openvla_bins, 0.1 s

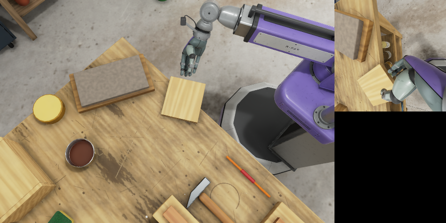R 73 -153 1037, -15 99 -3, -27 -1 96, 48, tips 15 16 122, 21 79 123, 4 79 123, -12 80 119, -28 81 107. Camera 999, 1 -29 -96

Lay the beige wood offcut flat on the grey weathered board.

130 129 134 116 138 129 132 128 128 128 128 128 128 128 128 128 128 128 128 128 128 128
